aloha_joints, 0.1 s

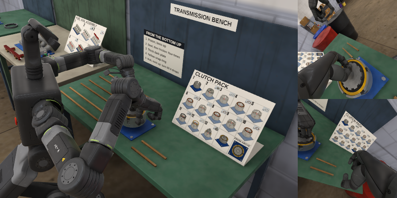R joints 125 86 -83 124 -86 86 -149, 377 -345 1089, 0 1 -100, 99 17 1, 20, tips 17 22 107, 17 71 108, 6 44 74, -10 41 66, -21 39 60. L joints 93 20 -77 99 97 -65 -12, 417 -76 975, 0 -1 -100, -2 100 -1, 0, tips 30 -54 113, 21 -56 122, 7 -62 123, -10 -43 56, -22 -42 51. Torso joints 237. Base. Camera 26 -1057 1713, 37 75 -55, 90 -43 2
[1.626, 0.358, -1.350, 1.725, 1.698, -1.134, -0.204, 0.00, 0.030, -0.054, 0.113, 0.021, -0.056, 0.122, 0.007, -0.062, 0.123, -0.010, -0.043, 0.056, -0.022, -0.042, 0.051, 2.174, 1.492, -1.455, 2.165, -1.505, 1.497, -2.603, 0.21, 0.017, 0.022, 0.107, 0.017, 0.071, 0.108, 0.006, 0.044, 0.074, -0.010, 0.041, 0.066, -0.021, 0.039, 0.060, 0.237, 0.000, 0.000, 0.000]

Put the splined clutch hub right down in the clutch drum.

[1.608, 0.353, -1.324, 1.677, 1.762, -1.180, -0.364, 0.00, 0.021, -0.063, 0.110, 0.021, -0.043, 0.118, 0.005, -0.045, 0.117, -0.011, -0.043, 0.056, -0.021, -0.042, 0.051, 2.175, 1.485, -1.455, 2.167, -1.506, 1.499, -2.595, 0.21, 0.017, 0.022, 0.107, 0.017, 0.072, 0.108, 0.006, 0.044, 0.074, -0.010, 0.041, 0.066, -0.021, 0.039, 0.059, 0.237, 0.000, 0.000, 0.000]
